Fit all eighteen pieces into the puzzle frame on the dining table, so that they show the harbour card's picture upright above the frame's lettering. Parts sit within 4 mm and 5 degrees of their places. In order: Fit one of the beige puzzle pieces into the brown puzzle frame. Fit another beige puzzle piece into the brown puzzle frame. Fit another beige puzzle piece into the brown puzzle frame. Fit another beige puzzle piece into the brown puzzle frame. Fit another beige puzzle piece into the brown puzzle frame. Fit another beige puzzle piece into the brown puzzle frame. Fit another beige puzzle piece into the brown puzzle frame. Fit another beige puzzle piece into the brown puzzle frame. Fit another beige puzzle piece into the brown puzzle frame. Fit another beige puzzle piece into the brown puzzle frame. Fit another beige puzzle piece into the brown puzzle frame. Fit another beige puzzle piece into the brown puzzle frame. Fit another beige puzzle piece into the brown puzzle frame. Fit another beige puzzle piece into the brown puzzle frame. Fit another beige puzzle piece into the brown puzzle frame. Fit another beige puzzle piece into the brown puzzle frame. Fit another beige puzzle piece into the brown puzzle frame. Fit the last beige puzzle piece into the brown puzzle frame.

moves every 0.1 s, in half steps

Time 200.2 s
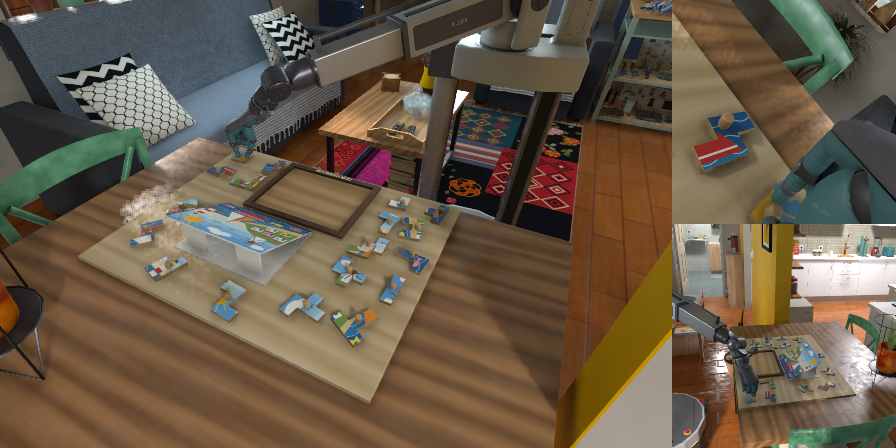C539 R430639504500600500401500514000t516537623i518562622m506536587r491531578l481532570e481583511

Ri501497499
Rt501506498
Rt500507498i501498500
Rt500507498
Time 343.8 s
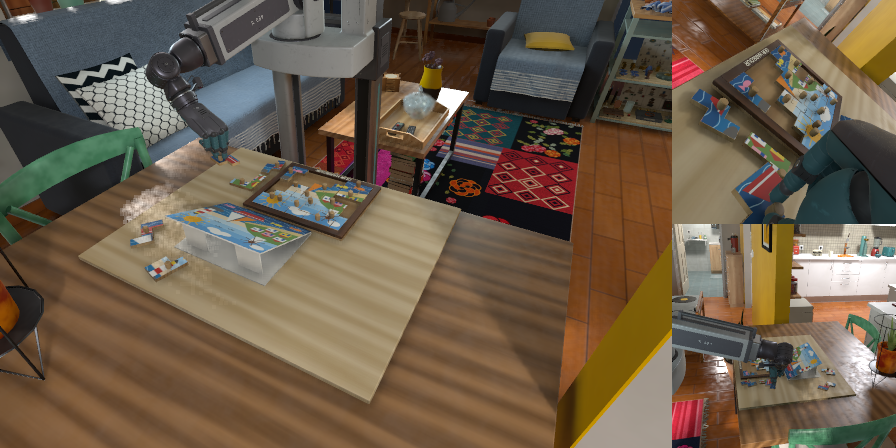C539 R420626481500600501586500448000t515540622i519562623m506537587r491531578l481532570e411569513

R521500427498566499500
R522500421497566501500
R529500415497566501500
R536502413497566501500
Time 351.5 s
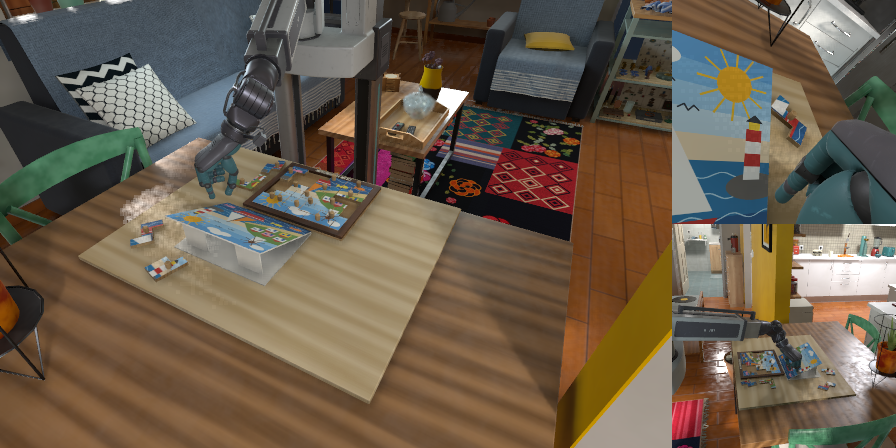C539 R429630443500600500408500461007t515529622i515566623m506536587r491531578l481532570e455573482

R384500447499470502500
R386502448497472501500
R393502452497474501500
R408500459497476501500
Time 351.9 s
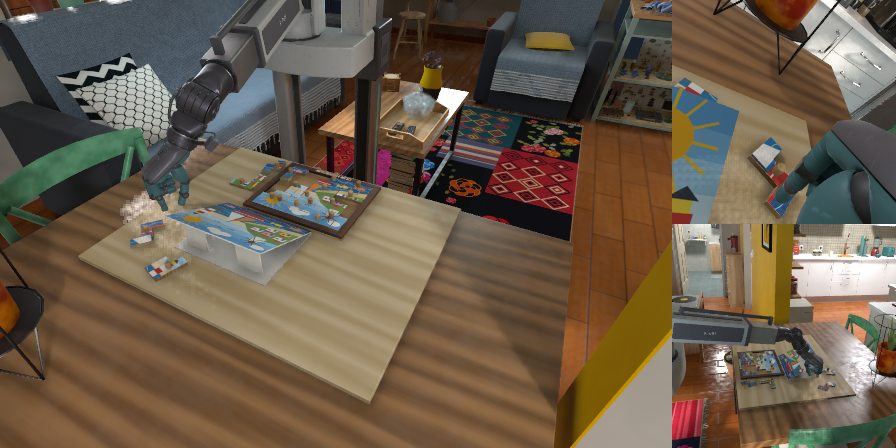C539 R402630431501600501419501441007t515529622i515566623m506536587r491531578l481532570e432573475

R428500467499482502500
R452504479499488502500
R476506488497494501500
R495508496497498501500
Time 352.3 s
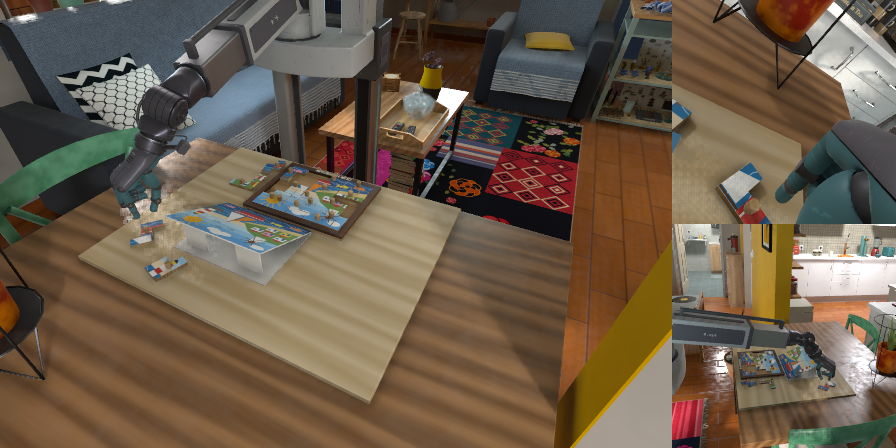C539 R391631426501600500426501433007t515529622i515566623m506536587r491531578l481532570e420574471

R502508501
hold
hold
hold
R502510492
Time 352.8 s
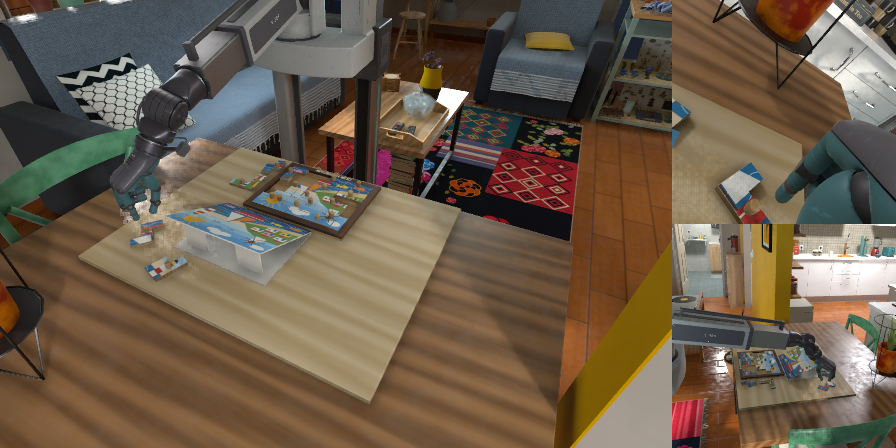C539 R391631426500600500426500433007t515529622i515566623m506536587r491531578l481532570e420575471

R502520486
R504528487
R505528491
R504522495
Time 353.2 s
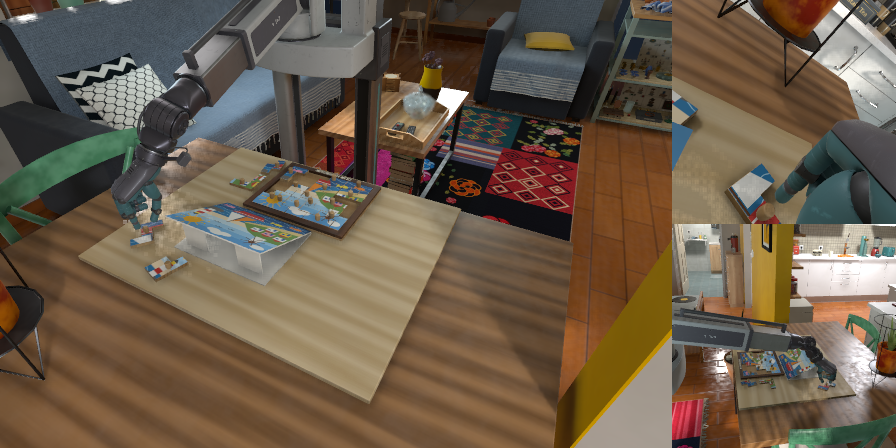C539 R391636423500600500426500433007t515529622i515566623m506536587r491531578l481532570e420579468

R503516499
R502510501
hold
hold
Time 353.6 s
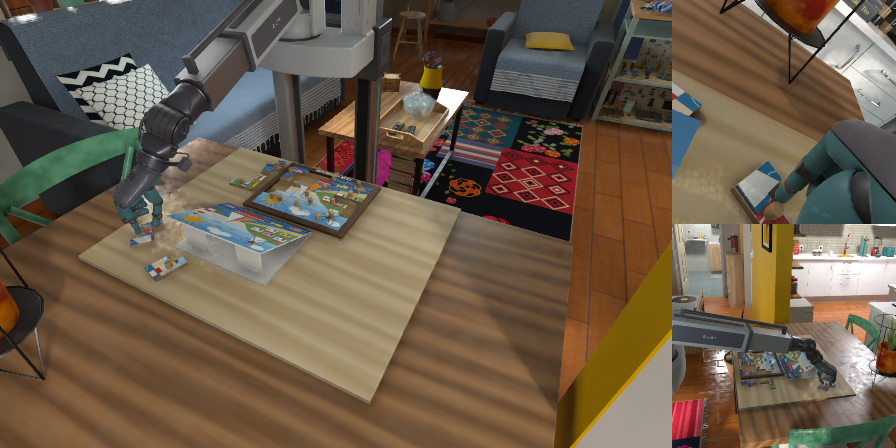C539 R391639423500600500426500433007t515529622i515566623m506536587r491531578l481532570e420581468

hold
Rt500503501i501497500
hold
Rt500503501
Rt500505500i501497500
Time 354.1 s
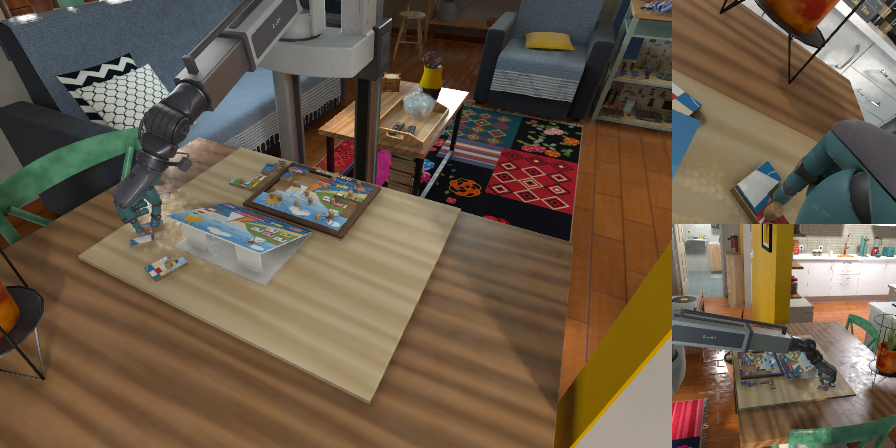C539 R391639423500600500426500433003t515532623i516563622m506536587r491531578l481532570e420581468

Rt500506499
Rt501506499i501497500
Rt501506499i501497500
Rt501506499
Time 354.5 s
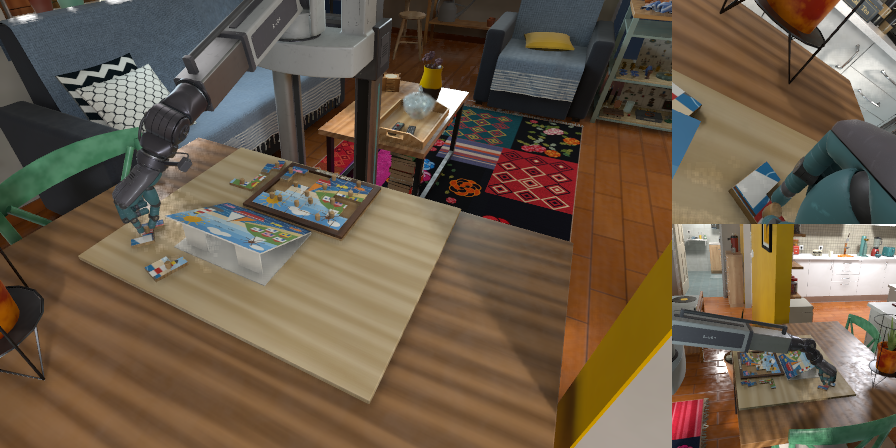C539 R391639423500600500426500433000t516537622i517561622m506536587r491531578l481532570e420581468

Rt501507498
Rt501507498
Rt500507498
Rt500507498
R504498501t499507498
R502490501
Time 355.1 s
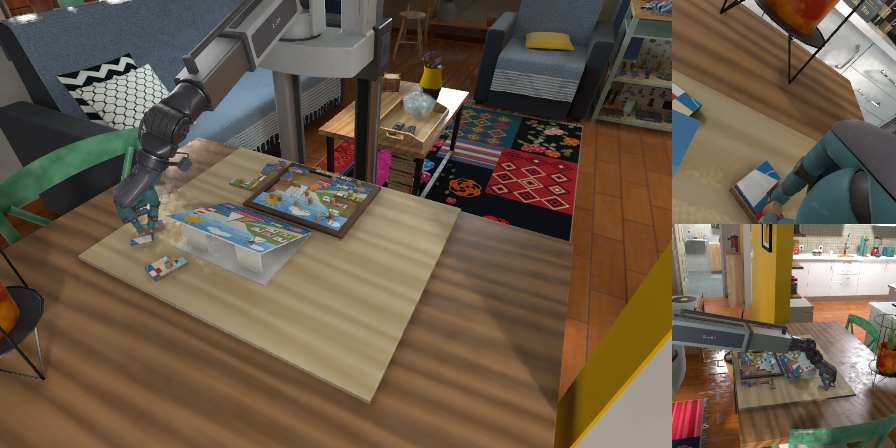C539 R391638423500600500426500433000t515539622i518562622m506536587r491531578l481532570e420581468

R504476501
R508462507500502500500
R517452514500506500500
R535454530500512500500
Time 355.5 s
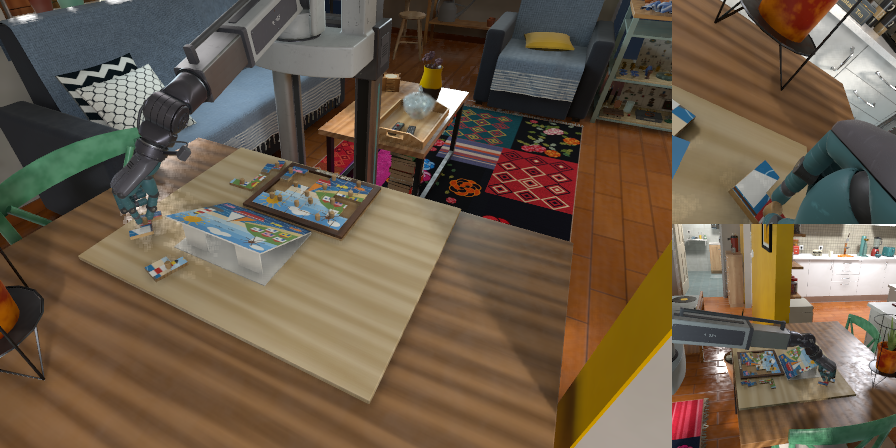C539 R392631424500600500424500434000t515539622i518562622m506537587r491531578l481532570e422575469

R555462546500518500500
R575476563500526500500
R590488574500532500500
R599496579500534500500
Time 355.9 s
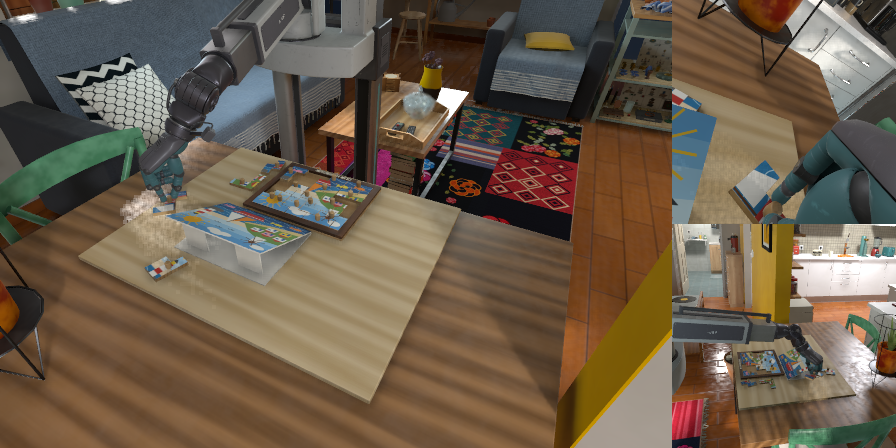C539 R406625436500600499414500449000t515539622i518562622m506537587r491531578l481532570e437569479

R602500576502534501500
R605502572503536499500
R606506569503536499500
R611506566503536499500
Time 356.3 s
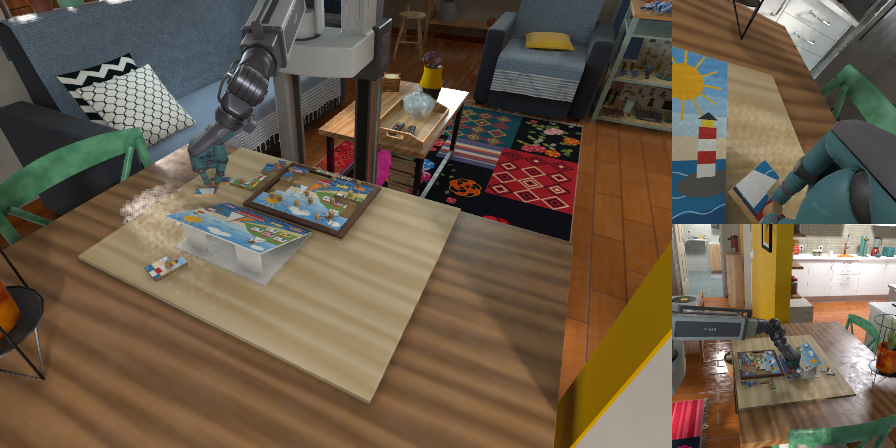C539 R427625452500600499404499472000t515539622i518562622m506537587r491531578l481532570e457569489

R611506562503534499500
R614506556503534499500
R618508551503536499500
R621508548501536498500
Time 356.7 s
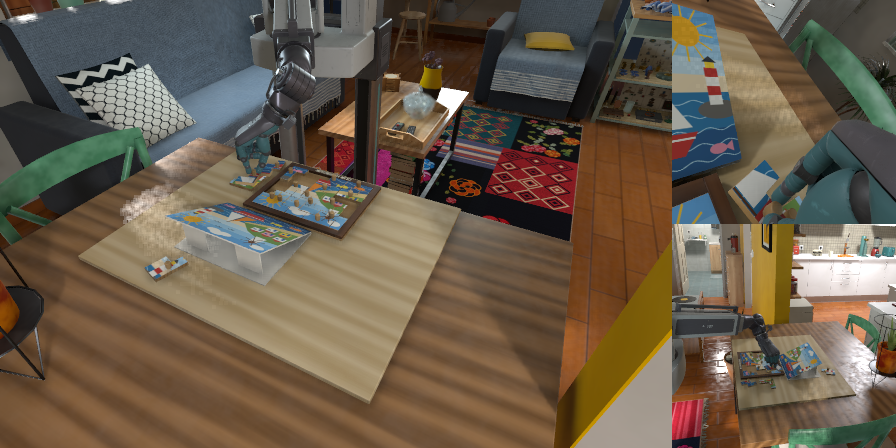C539 R446625462499600499400499493000t515539622i518562622m506537587r491531578l481532570e478570494

R620506544501534498500
R616506538503532497500
R609508534503532497500
R592510528503526499500
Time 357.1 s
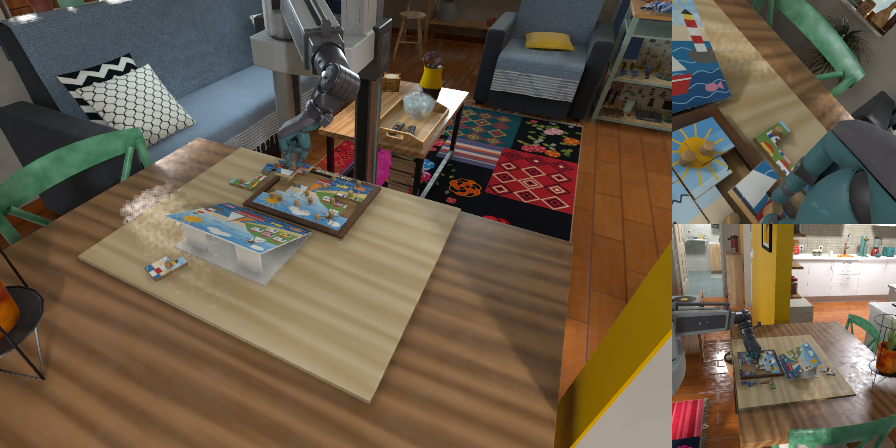C539 R473626472499600499402499521000t515539622i518562622m506537587r491531578l481532570e497571495

R567512519503518499500
R541522511503510497500
R520530504
R506530500501502498500
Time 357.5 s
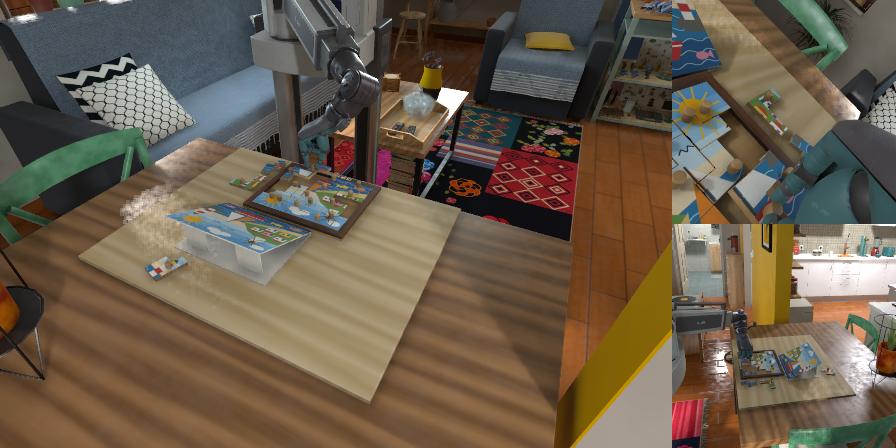C539 R482630475500600500404500529000t515539622i518562622m506537587r491531578l481532570e504574494

R503524499
R502514501
R504506501
hold
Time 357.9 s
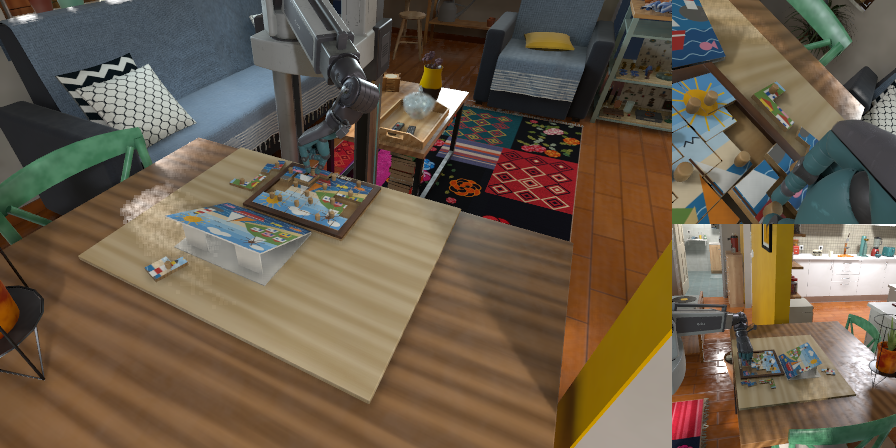C539 R482633475500600500404500529000t515539622i518562622m506537587r491531578l481532570e504576494

hold
R502502501
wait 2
R504504501499492502500
R504506501499486502500
R501508503499488502500
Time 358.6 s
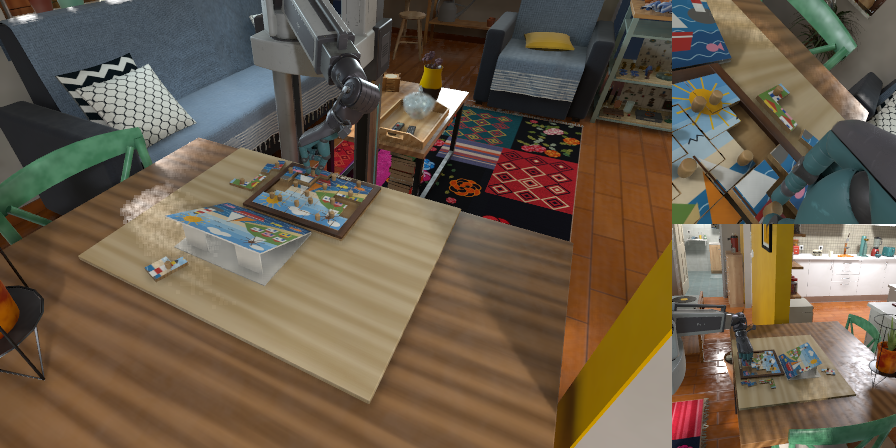C539 R482634475499600500403500524000t515539622i518562622m506537587r491531578l481532570e504577495

R501508503
R504510501
R504510499
R504510499
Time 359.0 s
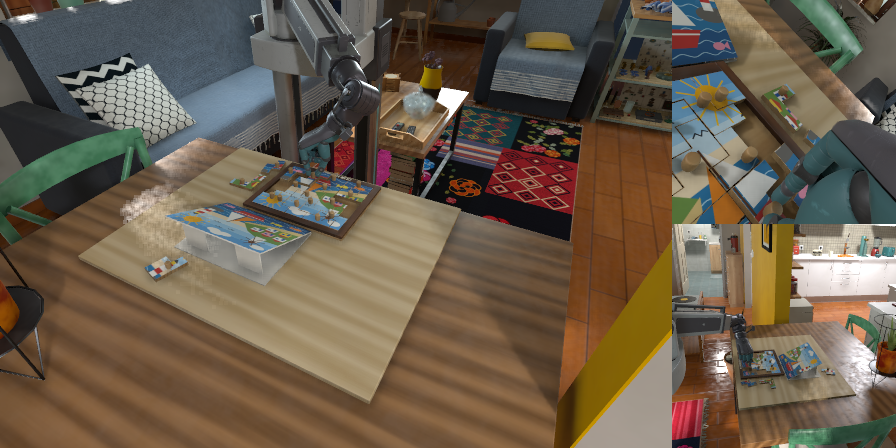C539 R482635475499600499403499522000t515539622i518562622m506537587r491531578l481532570e504578496

R503510499
R503508499
R503506499
hold
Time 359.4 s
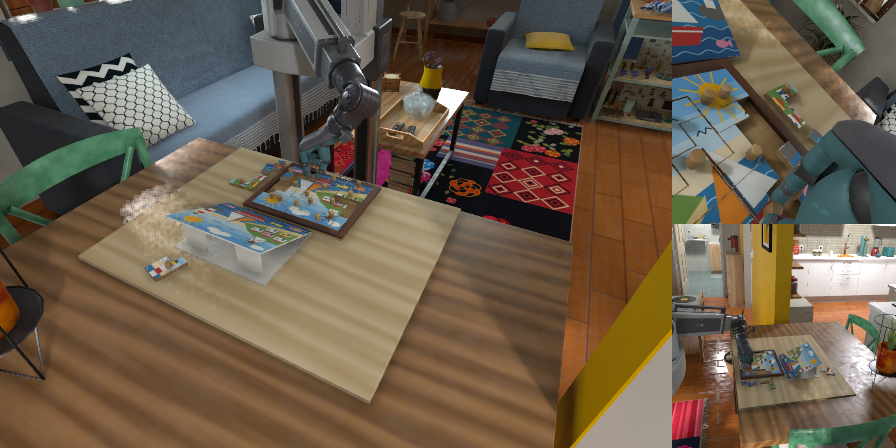C539 R482637474499600499403499522000t515539622i518562622m506537587r491531578l481532570e504579495

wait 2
Rt499500500i500498500
Rt500501500i500501500
Rt500499500
Ri500501500
Rt500499499i500501500
Ri500501500
Rt500495500i500505501
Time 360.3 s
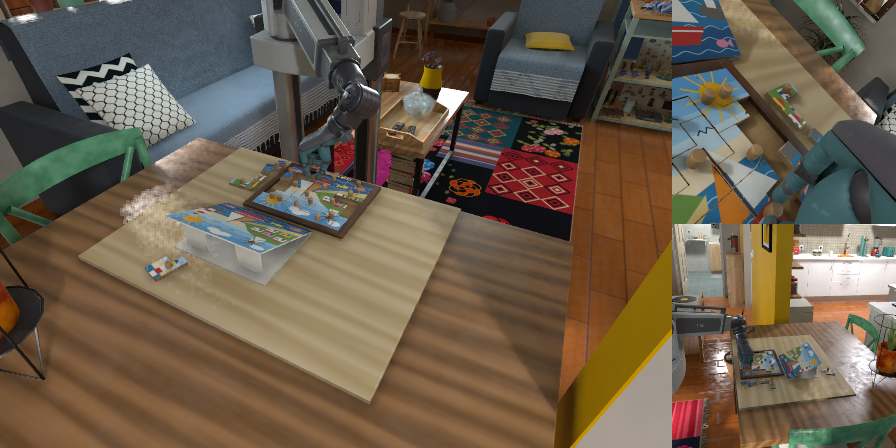C539 R482637474499600499403499522000t515537622i518564623m506536587r491531578l481532570e504579495

Rt500491500i499505500
Rt500493500i498503500
Ri498500500
R504498501i499498500
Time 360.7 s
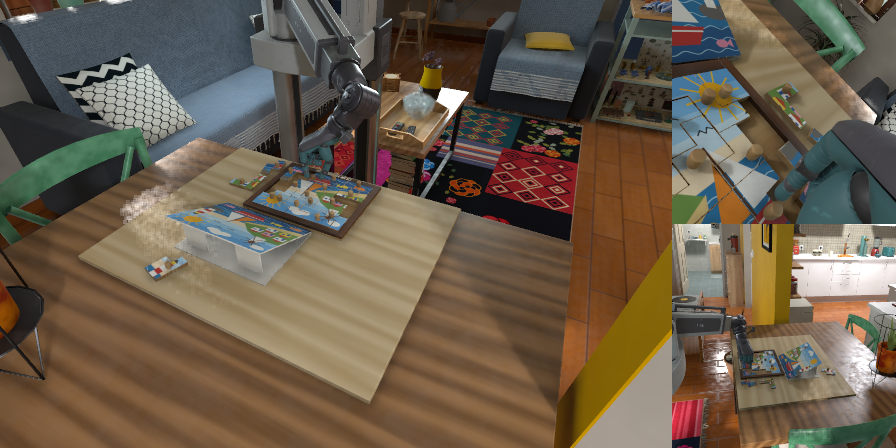C539 R482637474499600499403499522007t515530622i516568623m506536587r491531578l481532570e504579495

R504488501
R499478502
R494470500
R479472500500504500500
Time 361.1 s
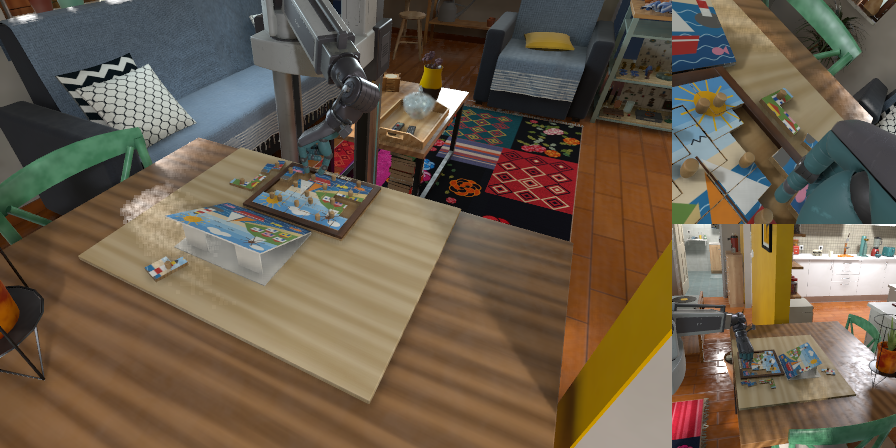C539 R482633474499600499403499522007t515529622i516566623m506536587r491531578l481532570e504576496

R456482499500508500500
R429492499500514500500
R406498498500516500500
R390500497500518500500
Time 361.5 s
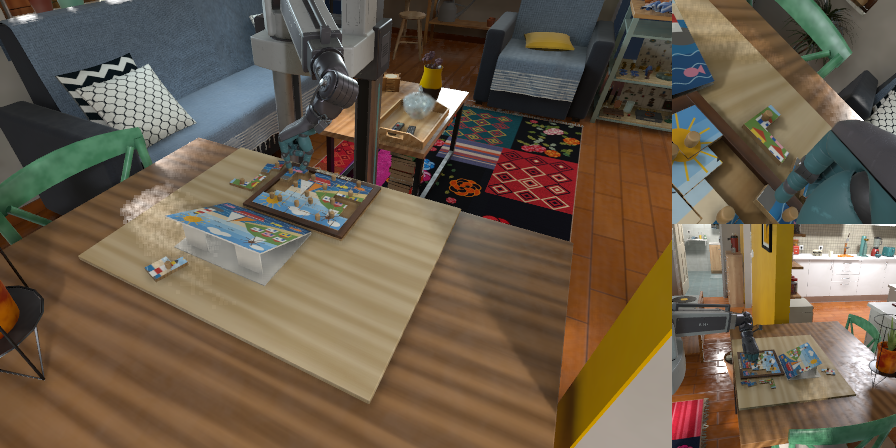C539 R470630474500600500404500529007t515529622i516566623m506536587r491531578l481532570e491573494

R386502496499520502500
R392502498499520502500
R406502498499518502500
R429502499499512502500
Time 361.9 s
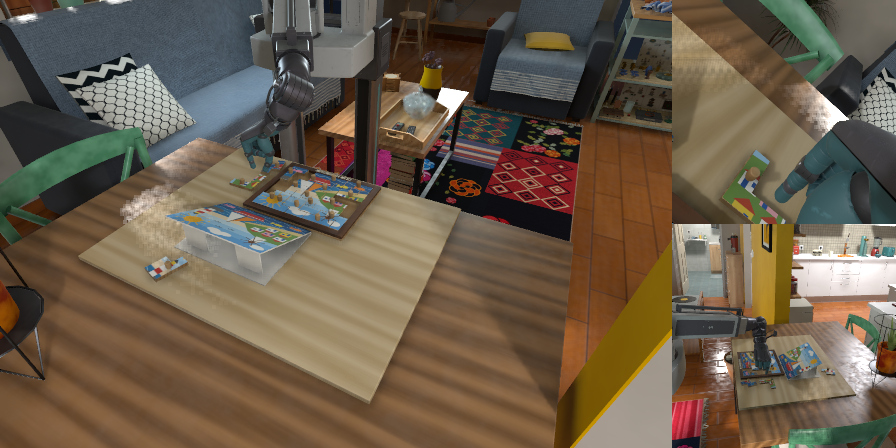C539 R445630473501600500410501543007t515529622i516566623m506536587r491531578l481532570e472573490

R456504499501508503500
R479506500
R494508500499502502500
R502508501
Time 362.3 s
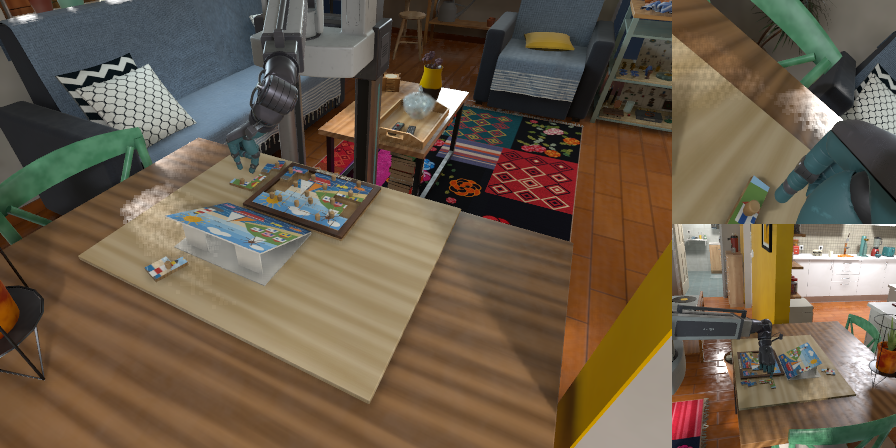C539 R438630473500600500412500547007t515529622i516566623m506536587r491531578l481532570e467574488

hold
hold
hold
R494512498
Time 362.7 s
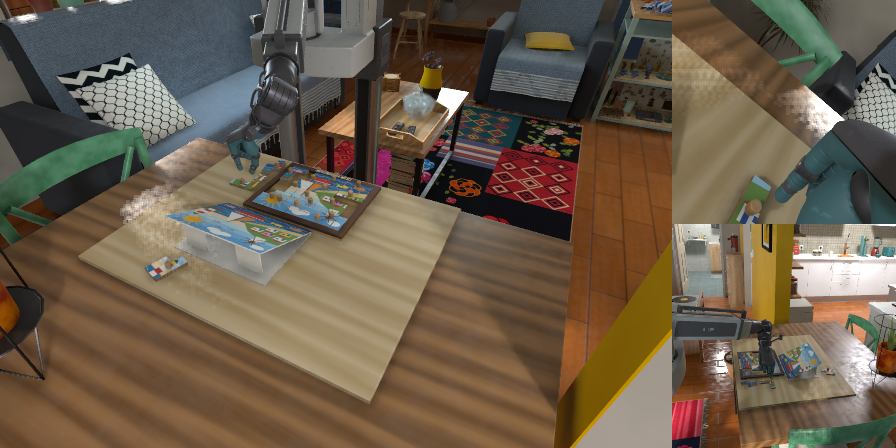C539 R438631473500600500412500547007t515529622i516566623m506536587r491531578l481532570e467574488

R489524496
R489528496
R494528500
R497524501
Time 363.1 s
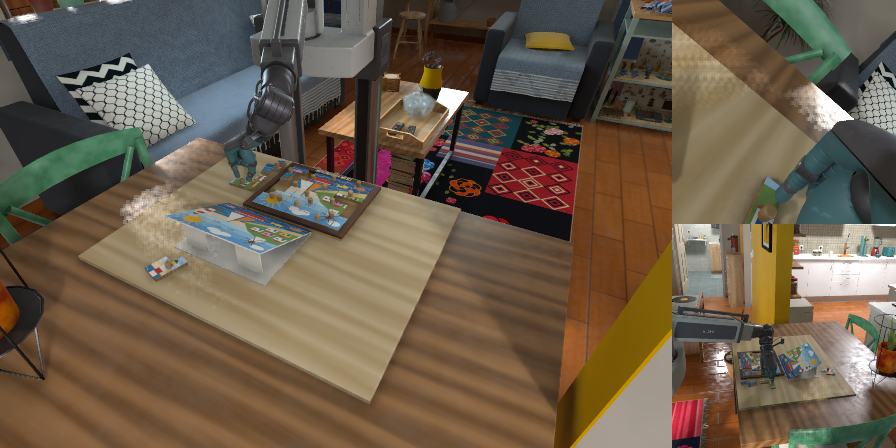C539 R436637472500600500412500547007t515529622i516566623m506536587r491531578l481532570e465578487

R502518501
hold
hold
hold
Rt500503501i501497500
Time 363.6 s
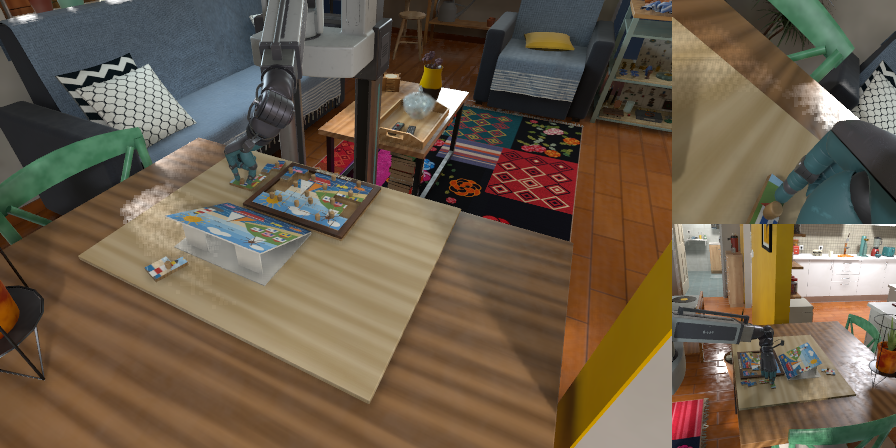C539 R436638472500600500412500547007t515529622i516566623m506536587r491531578l481532570e465580487

R502502501
Rt500504500
Rt501506499i501497499
Rt501506499i501497500
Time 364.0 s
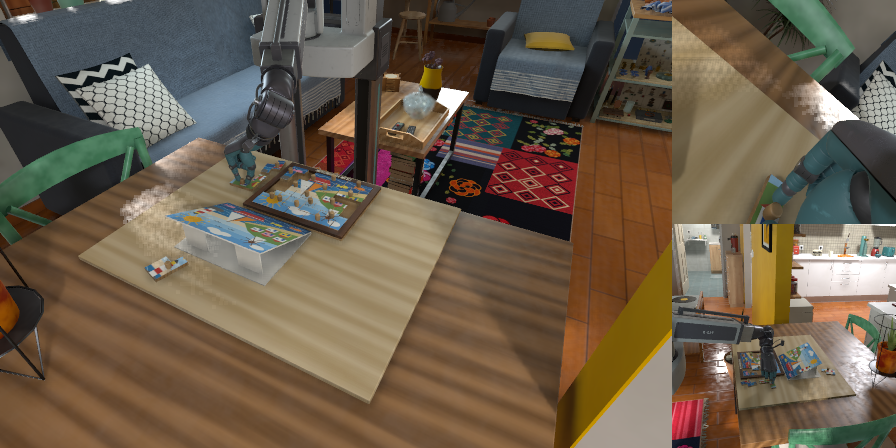C539 R436638472500600500412500547000t515535622i517562622m506536587r491531578l481532570e465580487

Rt501505499
Rt501505500i501498500
Rt501506499
Rt500506498
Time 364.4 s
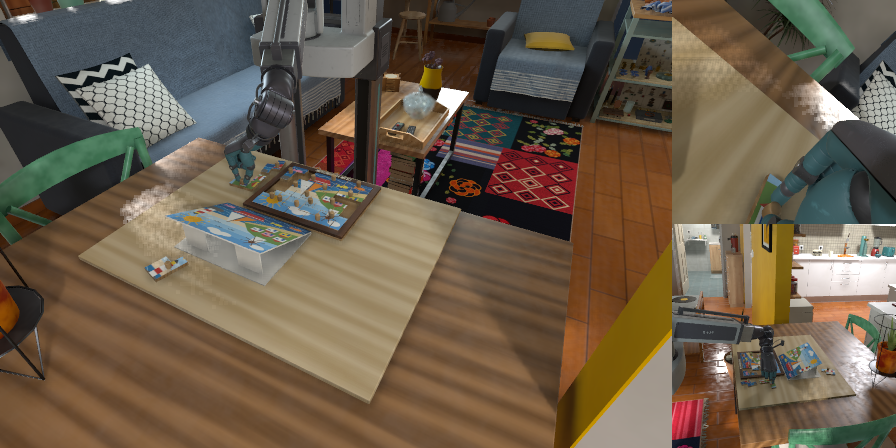C539 R436638472500600500412500547000t516538622i518562622m506536587r491531578l481532570e465580487

Rt500507498i501497500
Rt500507498
hold
R504500501t499507498
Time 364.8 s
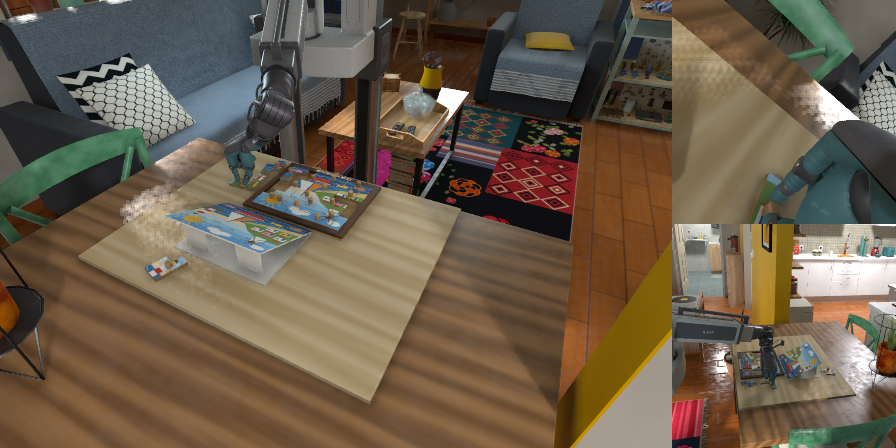C539 R436638472500600500412500547000t516539622i519562622m506536587r491531578l481532570e465580487

R502490501
R502478501
R509464499500496500500
R518456495500490500500
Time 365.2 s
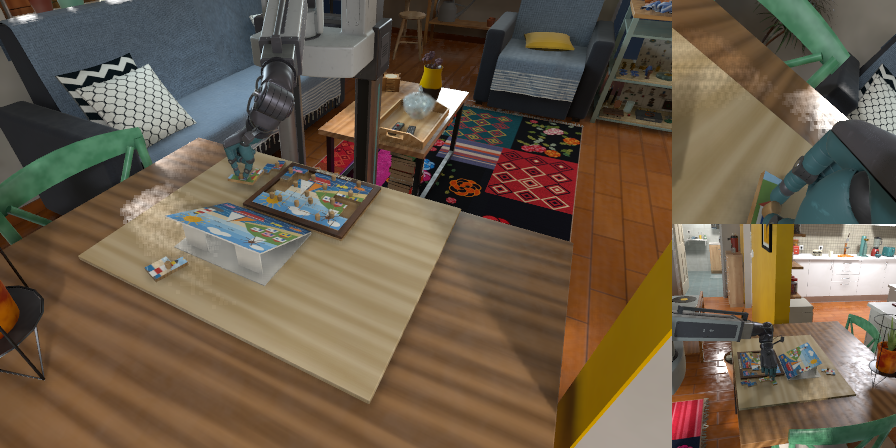C539 R437632472500600500411500545000t515539623i519562622m506537587r491531578l481532570e466576488

R540460487500478500500
R560468475499466502500
R587482464499452502500
R601494458500442500500
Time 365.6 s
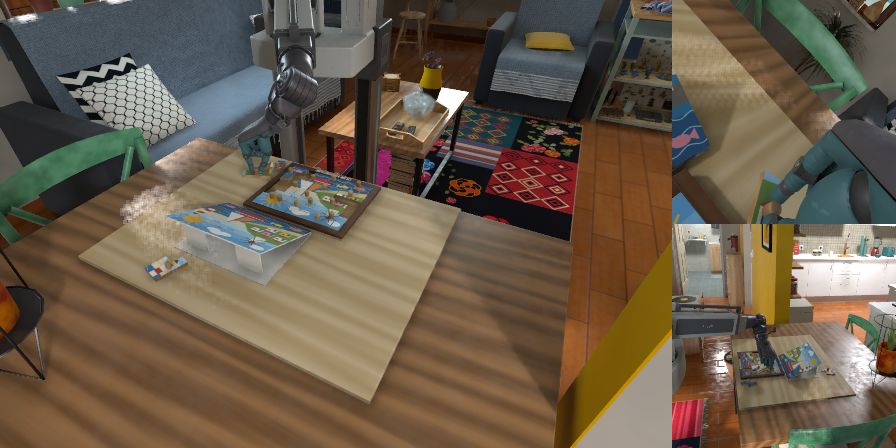C539 R450627466499600500402499519000t515539623i519562622m506537587r491531578l481532570e476571489

R610502455500438500500
R610502455500436500500
R613502453499436497500
R612502455499436497500
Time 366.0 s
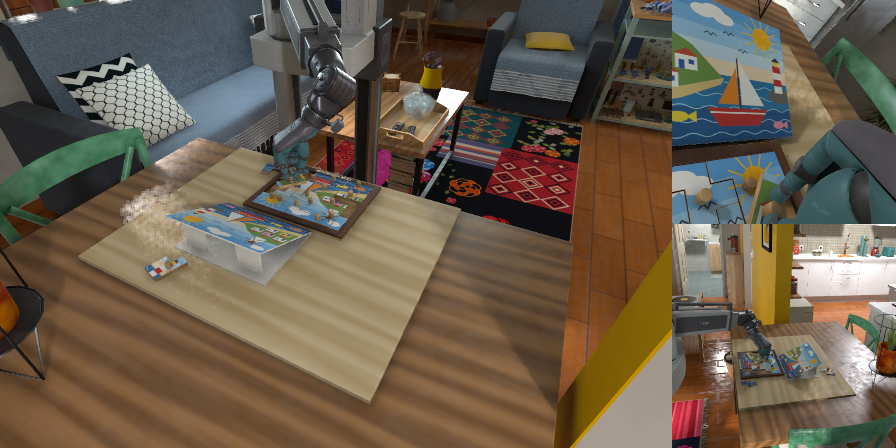C539 R472627456500600500403500474000t515539622i519562622m506537587r491531578l481532570e493571491

R613502453499434497500
R613502453500434500500
R608504456498438499500
R598504459499444497500
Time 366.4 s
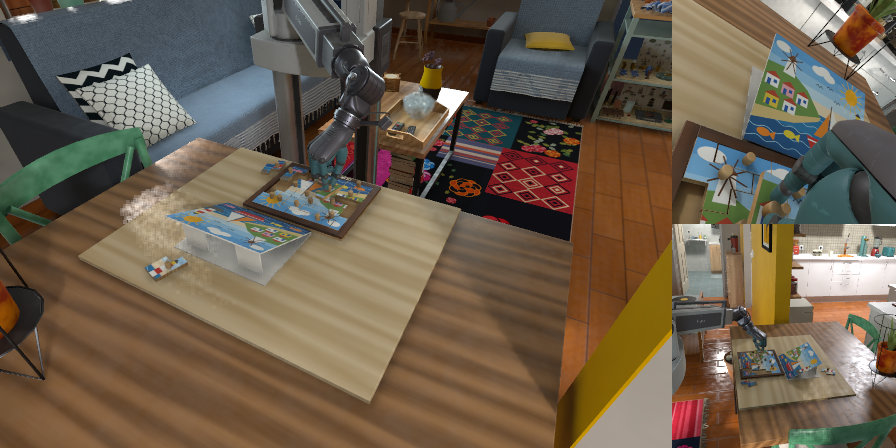C539 R495627447499600500425499434000t515539622i519562622m506537587r491531578l481532570e506571492

R577506467499456497500
R555510477499468497500
R533522487499480497500
R516530497
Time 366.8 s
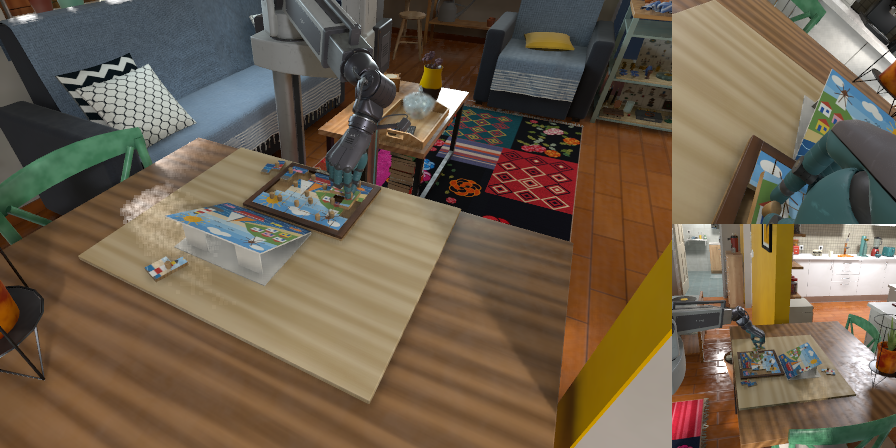C539 R504629443500600500440500420000t515539622i519562622m506537587r491531578l481532570e511573490

R506530500
R504524501
R502516501500500500500
hold
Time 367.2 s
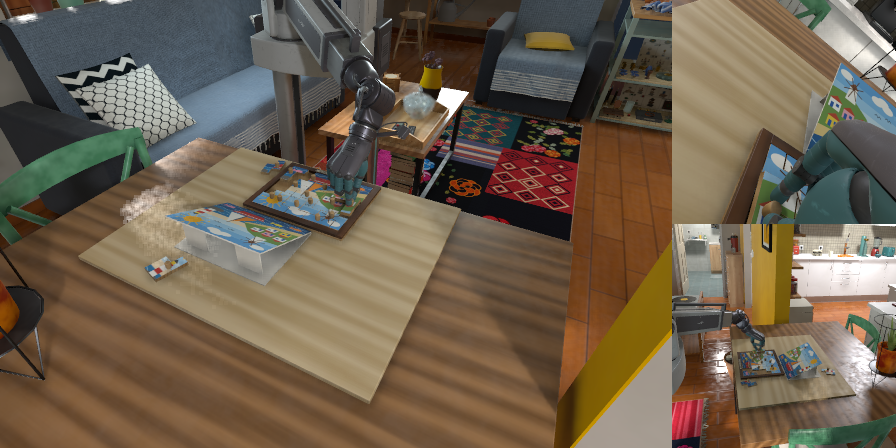C539 R505633443500600500440500420000t515539622i519562622m506537587r491531578l481532570e511577490

hold
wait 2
R502502501504506501500
R502504501507512504500
R504506501507508504500
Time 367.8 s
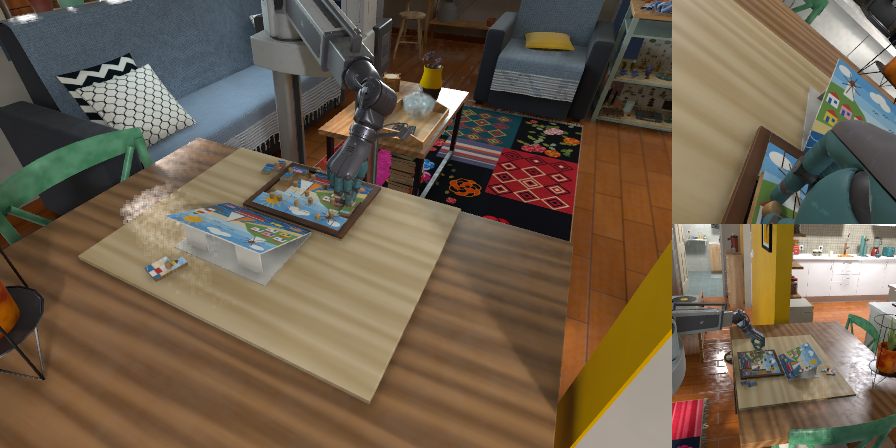C539 R505634443499600502437501423000t515539622i519562622m506537587r491531578l481532570e512577488

R504508501
R502510501
R502512501
R502512501
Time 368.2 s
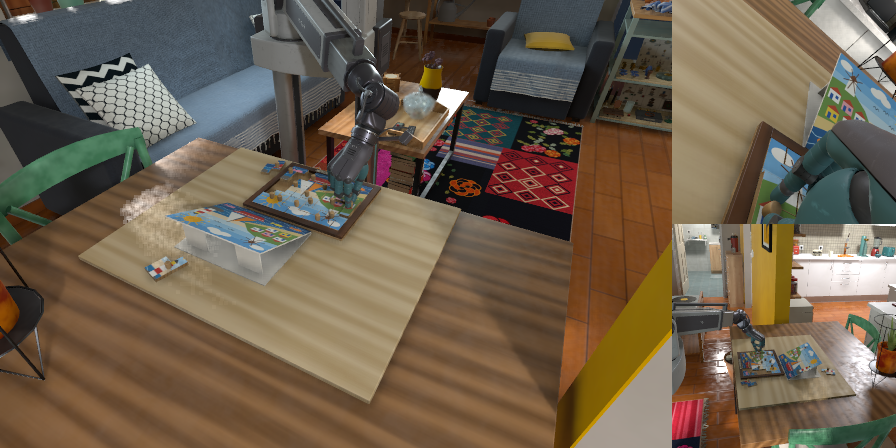C539 R505635443498600504436502423000t515539622i519562622m506537587r491531578l481532570e513578487

R502510501
R502508501
hold
R504504501
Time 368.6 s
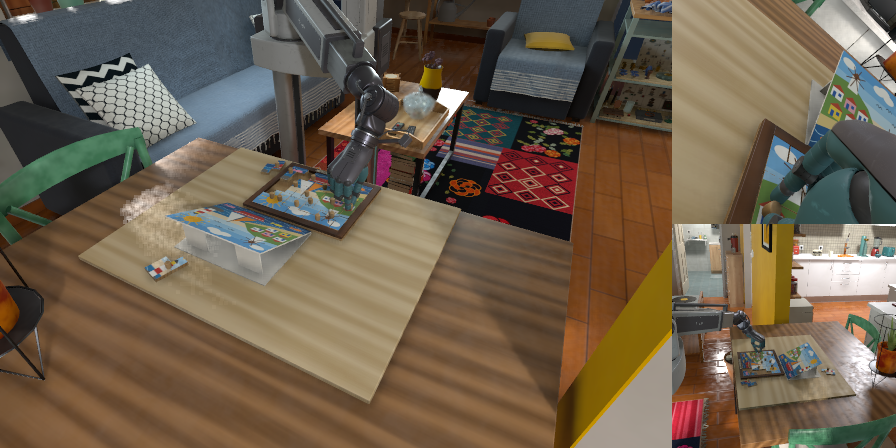C539 R505637443498600504436502423000t515539622i519562622m506537587r491531578l481532570e513579487

hold
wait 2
Rt499500500i500498500
Rt500501500i501500500
Rt500499500i500501500
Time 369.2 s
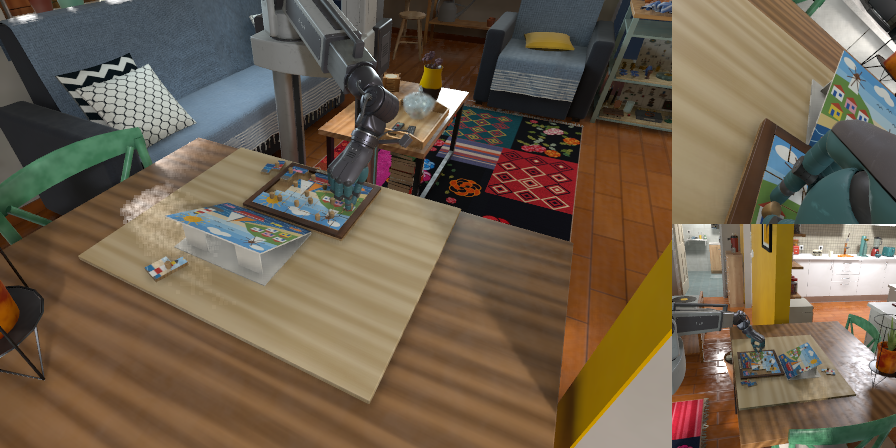C539 R505637443498600504436502423000t515538623i519562623m506537587r491531578l481532570e513579487

hold
Ri499501500
Rt500499499i500502500
Rt500495500i500505501
Rt500491500i498505501
Rt500493500i497503500
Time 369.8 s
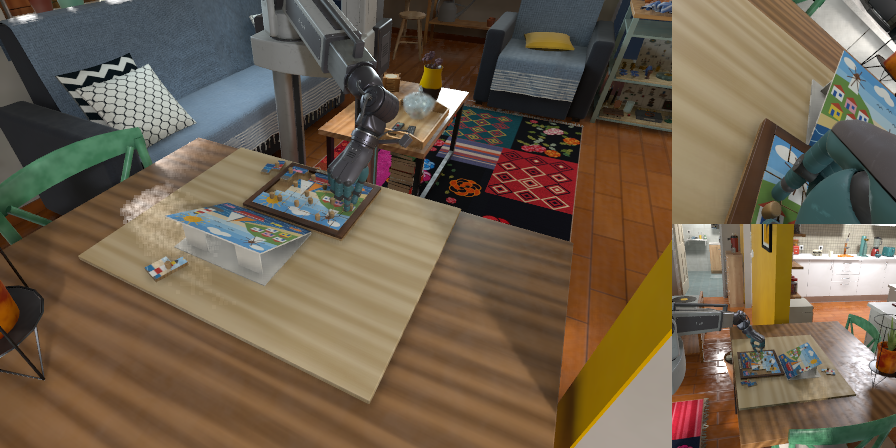C539 R505637443498600504436502423004t515533623i519567623m506536587r491531578l481532570e513579487

Ri497500500
R502500501i498498500
R502490501
R500478500
